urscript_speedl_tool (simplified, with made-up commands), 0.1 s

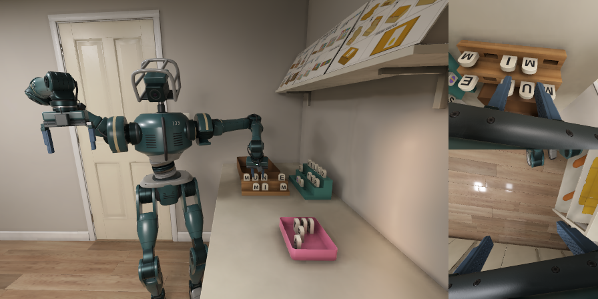R -509 128 664, 0 100 0, 95 0 32, 110. L 178 384 1072, 12 87 47, -97 1 23, 41. Base. Camera 1315, -1 21 98, 100 2 0

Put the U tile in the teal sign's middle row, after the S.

right: speedl(in_tool([0.000, 0.000, 0.000, 0.00, 0.00, 0.00]), a=5)
right: rq_move(0)
left: speedl(in_tool([-0.143, 0.026, 0.072, -0.31, 0.06, -0.37]), a=5)
left: rq_move(160)
set_base([0.000, 0.000, 0.00])
